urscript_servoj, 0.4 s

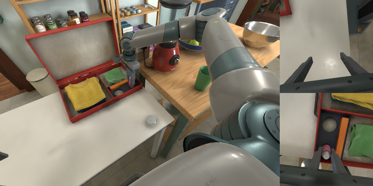R joints 95 47 -111 96 91 -72 -42, 627 -313 66, 0 0 -100, 100 1 0, 30. L joints 112 60 -119 137 90 -75 -16, 425 294 142, 0 0 -100, -100 -1 0, 100. Torso joints 700. Base. Camera 120 -43 621, 54 -36 -76, -55 -83 0
servoj([1.6496, 0.8202, -1.9314, 1.6781, 1.5890, -1.2570, -0.7369]) # right
rq_move(194) # right
servoj([1.9481, 1.0498, -2.0812, 2.3826, 1.5649, -1.3153, -0.2772]) # left
rq_move(56) # left
set_torso([0.700])
set_base([0.000, 0.000, 0.0000])

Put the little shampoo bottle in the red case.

servoj([1.6359, 0.8137, -1.9432, 1.6690, 1.5805, -1.2361, -0.7368]) # right
rq_move(201) # right
servoj([1.9397, 1.0487, -2.0854, 2.3819, 1.5538, -1.3096, -0.2747]) # left
set_torso([0.704])
set_base([0.000, 0.000, -0.0003])
